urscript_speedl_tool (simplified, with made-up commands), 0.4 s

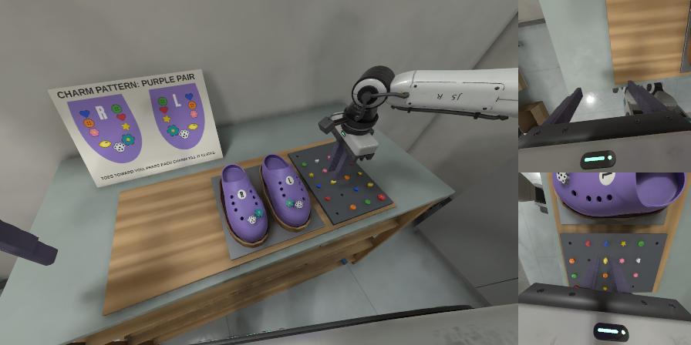R 223 428 371, 2 100 4, -20 -4 98, 24. L -390 312 77, 0 100 0, 94 0 34, 110. Base. Head -7 49. Camera 1334, 0 76 65, 100 0 0

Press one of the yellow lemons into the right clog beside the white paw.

right: speedl(in_tool([-0.030, 0.014, 0.073, 0.09, 0.07, -0.29]), a=5)
right: rq_move(207)
left: speedl(in_tool([0.000, 0.000, 0.000, 0.00, 0.00, 0.00]), a=5)
left: rq_move(36)
set_base([0.000, 0.000, 0.000])
set_head([0.00, 0.00])
